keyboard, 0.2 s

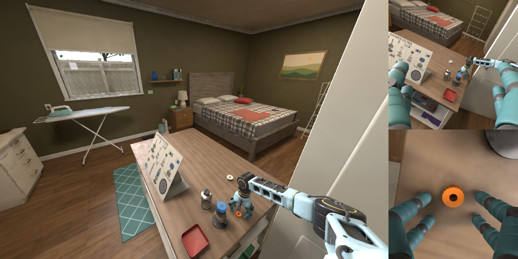R 251 701 460, 0 100 0, -83 0 56, 56, tips 18 -36 131, 19 36 131, -19 34 131, -19 -35 131. L -305 136 124, 61 27 75, 79 -28 -55, 112, tips 19 66 131, 19 -66 131, -19 -66 131, -19 66 131. Base. Camera 1516, 0 42 91, 100 0 0

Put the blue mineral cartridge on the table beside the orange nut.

R> a6 r22 s1 i2 e6 j1
